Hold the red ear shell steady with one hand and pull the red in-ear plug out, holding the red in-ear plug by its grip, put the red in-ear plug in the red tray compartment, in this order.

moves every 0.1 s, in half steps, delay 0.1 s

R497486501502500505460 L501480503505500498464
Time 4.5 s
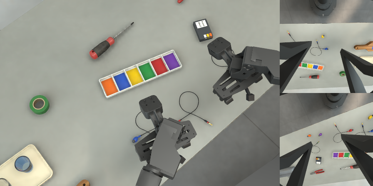C567 R556757356502600499416501445066 L505762315499600499416499446066

R493494501497510501500 L502490508500488496500
R483510502492528498500 L504504518495468493500
R469530503482548495500 L505522532490444485500
R455546507478564495500 L506536547487424479500
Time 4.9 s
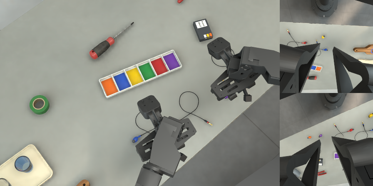C567 R555759356503600497412501453026 L506763316501600496422499438030

R446554507472572496500 L506544556487414474500
R436556504470576500500 L509550558489410471500
R432556503470576504500 L511554559491410470500
R429558504469578506500 L514554558495410468500
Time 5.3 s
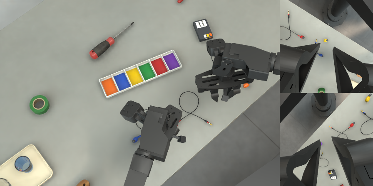C567 R548769356503598480400502492026 L507773324517598491461498408030

R431562505470578509500 L514552558501410466500
R432564503470578513500 L514544558505408466500
R435564503472578517500 L514536561510408465500
R438568500472578517500 L516526562517408466500
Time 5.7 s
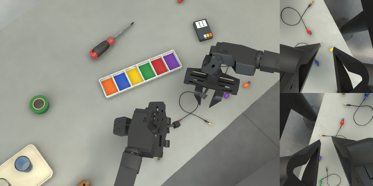C567 R537781357488593466407501536026 L509784333535593503513499401030

R442560498475576520500 L518514558522412469500
R447548496478572524500 L518502554525416471500
R456530496485564524500 L520494543526428478500
R463514496488550521500 L519486531523444483500
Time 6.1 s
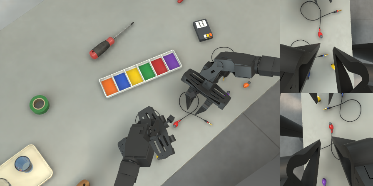C567 R529792356464586463429501571026 L511794341541586529560499420030

R472496496495534518500 L515476522520464488500
hold
hold
R491468500501504507500
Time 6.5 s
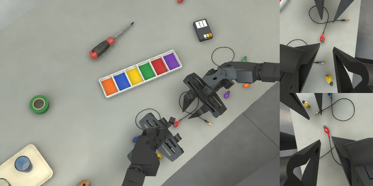C567 R526797356453582468443500582026 L513798343538582542574500433030

hold
R491468500501502507489
R487474499501502507500 L504464518508494498500
R480486498501504507500 L509480530508488498500
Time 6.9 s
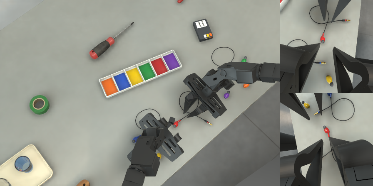C567 R526797356453582468444501583015 L513797343538582542574500433030

R473498499502506505500 L513494542508482498500
R469512499500508504500 L518514546505480498500
R470518500 L516522541505482498500
R474514502502504505500 L513518535507486499500
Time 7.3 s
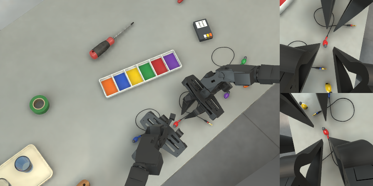C567 R524800355452582469446501584015 L514800347534582546581499442030

R479504504 L508506527507492499500
hold
hold
hold
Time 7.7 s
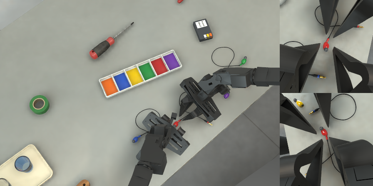C567 R523803355451582469447501585015 L514805349532582548584499446030

L506478515
R484486500 L506486517
R481490501503500506500 L507492520507500499500
R479496500 L507498520
R479496500 L508496518
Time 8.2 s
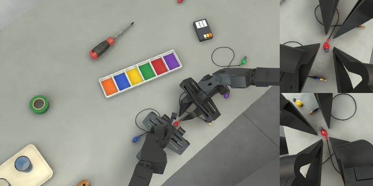C567 R522804355451582470448500585015 L514807350531582548584500446030

R482494499 L509490516508502498500
hold
hold
L507482513
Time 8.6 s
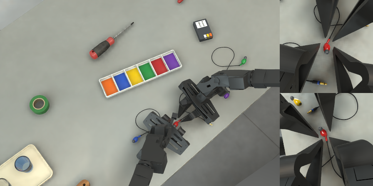C567 R522805355451582470448500585015 L515808351532582548583500445030

R486484501502498505500 L505482512505500498470
R485488503
R485494503 L505482512
R485496503502498505500 L505490507503500499500
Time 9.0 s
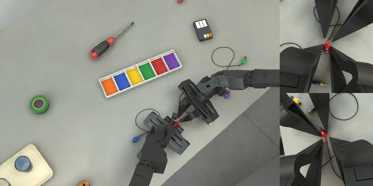C567 R521806355451582470447500585015 L515808351532581549583500445014

R483498502 L505496503502500501500
L505498503
R485488503
hold
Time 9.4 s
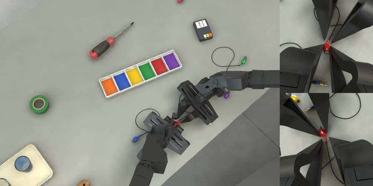C567 R521808355451582469446500584015 L515808351531582549584500445014

hold
R487486502502500505485 L504504500500502500500
L505508498497502501500
L505510498
R488484505 L504510497
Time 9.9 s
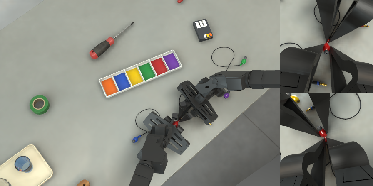C567 R521808355451582469446499584003 L515808351531582548584500445014

R493480512502502505500 L496510500499500502500
R500474521 L487512502
R507470529502504505500 L482512504498498503500
R515464536 L479514504
R524460539 L483512502
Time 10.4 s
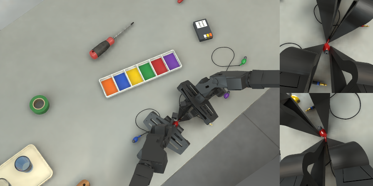C567 R521808355451582469446499584003 L515808351531582548584500445014

R530458537503502506500 L489512499497500501500
R526448528 L494510499
R517442510502498508500 L497510498
R507444499 L497510496
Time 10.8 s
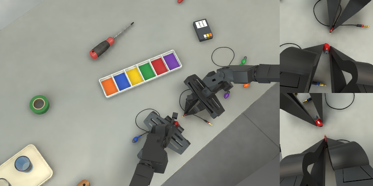C567 R527807360451582470447499585003 L515808351531582548584500445013

hold
R496460503 L497510496499502502500
hold
hold
